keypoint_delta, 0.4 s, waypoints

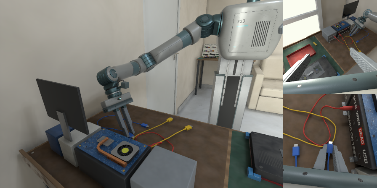R -71 367 502, 31 90 -32, -71 0 -70, 19. L 480 -6 425, -72 64 -27, -44 -12 89, 128. Base. Camera 400, -2 36 93, 100 5 0

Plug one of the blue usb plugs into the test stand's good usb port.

R510491510462499460481499497 L500500500500500499500500499 B500500500
